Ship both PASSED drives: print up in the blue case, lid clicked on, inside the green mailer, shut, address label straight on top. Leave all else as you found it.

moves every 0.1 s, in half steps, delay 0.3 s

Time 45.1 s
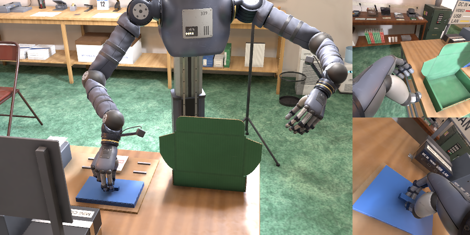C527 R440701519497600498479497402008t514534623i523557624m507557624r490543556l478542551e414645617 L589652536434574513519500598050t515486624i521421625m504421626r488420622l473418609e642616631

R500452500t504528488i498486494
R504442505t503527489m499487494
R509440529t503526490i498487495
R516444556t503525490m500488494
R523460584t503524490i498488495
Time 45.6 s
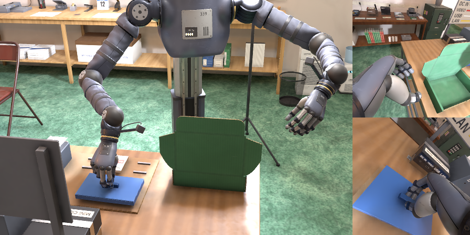C527 R440695519497600499479499402008t515535623i523558625m506558625r490543556l478542551e411642617 L589652535434574513519500598050t515486624i521421625m504421626r488420622l473418609e642616631

R530474604498502499500t503523491i498488495m500489494
R533482614t503521492i498489496
R536482613m499490495e470486560
R548484603500500500500t503521492i498490496m500490495e488498546
R567486587t502520492e512520531
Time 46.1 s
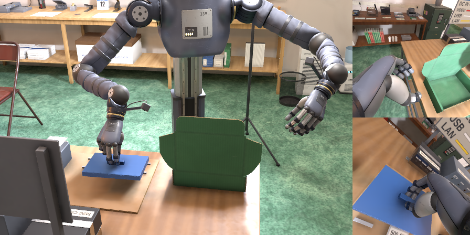C527 R445683537498600498478497402008t514535624i524558625m506558625r490543556l478542551e403639627 L589652535434574513519500598050t515486624i521421625m504421626r488420622l473418609e642616631

R590490557500500500500e549550501
R608494522e580570472
R616496494t503522492i498489496e600572449
R617496480e608562441
R616498474t503523491m499489494e611548440
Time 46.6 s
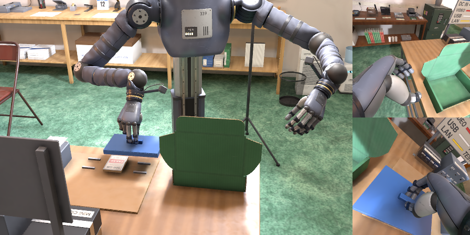C527 R461680562498600497478496403009t514534624i524558625m506558625r490543556l478542551e405643638 L589652535434574513519500598050t515486624i521421625m504421626r488420622l473418609e642616631

R615496473e609534444
R613496474e606522447
R614496477t502522492e606514451
R612496476e604504457
R608496475e597496462
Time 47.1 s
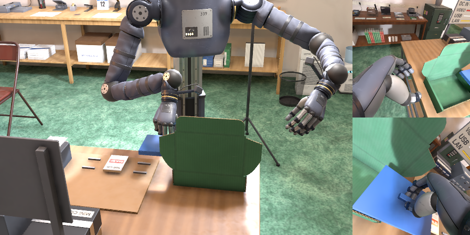C527 R493679556498600497478496403009t515534624i524558625m506558625r490543556l478542551e434658623 L589652535434574513519500598050t515486624i521421625m504421626r488420622l473418609e642616631

R587496480e579492471
R562498486t502521492m499490495e556494482
R531498495e529496491
R507496500
hold
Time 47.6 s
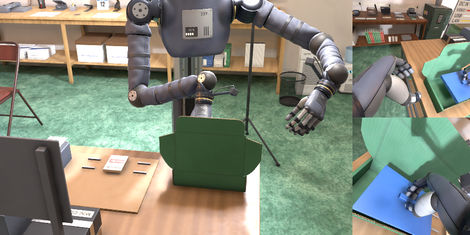C527 R523679550497600497478497403009t514534624i524557625m506558625r490543556l478542551e461659611 L589652535434574513519500598050t515486624i521421625m504421626r488420622l473418609e642616631

hold
hold
hold
hold
hold
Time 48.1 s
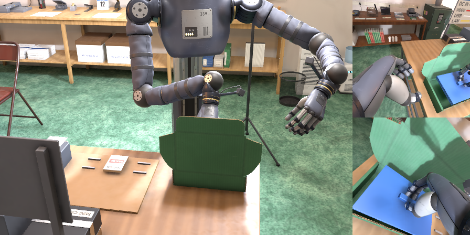C527 R527679549498600497478497403009t514534624i524557625m506558625r490543556l478542551e465658610 L589652535434574513519500598050t515486624i521421625m504421626r488420622l473418609e642616631

R496516485
R496534472
R495548474499502502500
R497556483
R499562494
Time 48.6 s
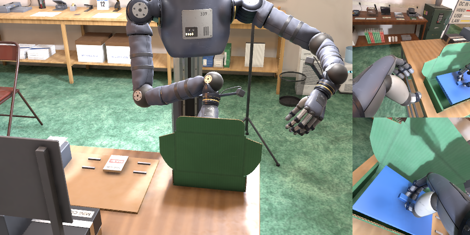C527 R527681548498600497478497402009t514534624i524557625m506558625r490543556l478542551e465658610 L589652535434574513519500598050t515486624i521421625m504421626r488420622l473418609e642616631

R499560502
R499544502e492504507
R499528502e493500502
R500518500
R502514501
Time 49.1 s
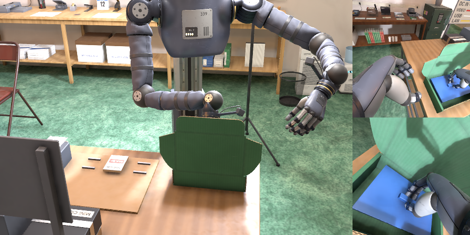C527 R526697543497600497477496403009t514534624i524557625m506558625r490543556l478542551e464659613 L589652535434574513519500598050t515486624i521421625m504421626r488420622l473418609e642616631

R500508503
hold
hold
Rt502516494i498491496m500492496 Lt500495500i500504500m500505500r500504500l500504500
R500498503t501506499i499497499m500497499 Li500505500r500505500
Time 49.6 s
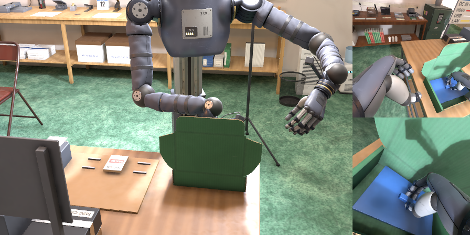C527 R526702543497600496477495403009t514534624i524558625m506558625r490543556l478542551e464659613 L589652535434574513519500598050t515486624i521421625m504421626r488420622l473418609e642616631

R499474504t500499500i500501500m500501500 Lt500495500i500505500m500505500r500505500l500504500
R498444506t500498500i500502500m500502500 Lt500496500i500505500m500504500r500505500l500505500
R497416508498500499500t500498500i500503500m500503500 Li500502500m500501500
R490408510498500496500t500491500i500510500m500509500r500499502l500499501e492494484 Lt501486498i500507499m500504499
R466412512495504486500t501490500i500511500m500510500r500499504l501498505e468498496 Lt500497500i500502500m500502500
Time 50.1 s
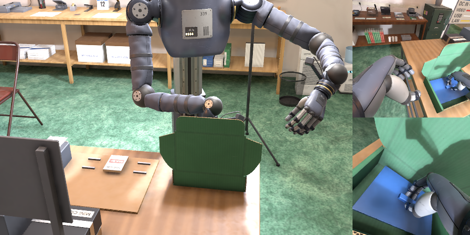C527 R526700544497600497477496403011t514533624i524558625m506559625r490543556l478542551e464659613 L589652535434574513519500598040t515481624i521425625m504426626r488425622l473422609e642616631

R442422514492510477500m500508500l500499503e444506518 L497496498498500499500t500490498i500506499m500504499
R419440515489514467500r500498506l501498505 L479480492492498491500t499506501i500498501m500499501
R405456517486514462500l500499504 L459462485485496484500m500498500e507474490
R401462519485514459500r500499505 L439444478478494476500m500498500e504468481
R403462518485516459500r500500502l500500502 L424434471471492471500
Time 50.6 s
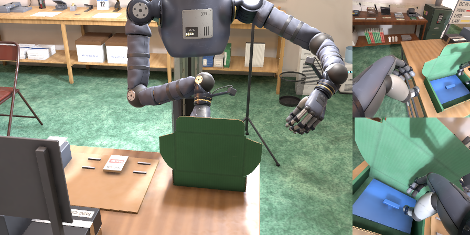C527 R521678546505600493475494403030t515524624i524569625m506569625r490542559l479541554e457659613 L589652535434574513519500598027t516472624i521431625m504430625r488428622l473426609e642616631

R404464516485516459500r500500502 L414434471469492472500
R407466516485516459500 L412442475469492472500
R408466517484516461500e412464599 L406458483470490473500
R412466512484514461500 L401474489472490474500
R431474486487512468500 L398492497473492475500
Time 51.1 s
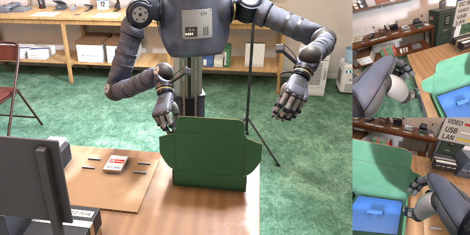C527 R494664550542587475457495410034t515522624i524571625m506571625r490540565l478539559e430659634 L573638528452587491515518597033t515477625i521429626m504429625r488428622l473426609e642609624

R456484455491510476500 L398506504475492477500
R487496440495506486500 L399514505477492478500
R507502443 L403514503480494480500e420534451
R511504466 L419512505482494484500e430522461
L439508505485496487500
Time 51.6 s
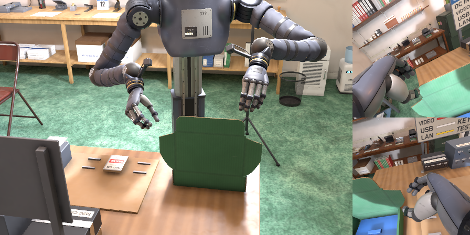C527 R475656548563565459446500416034t515522624i524571625m506571625r490540566l478539559e415652652 L546632525476590465515539591033t515477625i521429626m504429625r488428622l473426609e627616609

L467504508
L491500506
hold
L504500498500500500500
L502500497
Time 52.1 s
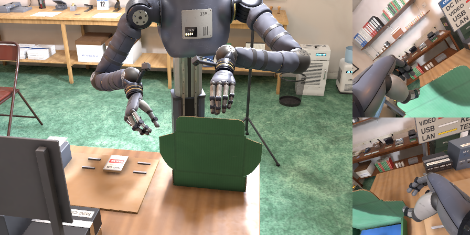C527 R475656540564564458445500417034t515522624i524571625m506571625r490540566l478539559e417653645 L527635526490587451517550585033t515477625i521429626m504429625r488428622l473426609e610622600

hold
R499498502t500499501i500502501
Rt500492502i500511502m500506501r500499505l501499501
Rt500480502i499522502m500517502r499501524l501497515
Rt500472499i497525499m499526501r497526549l499510538
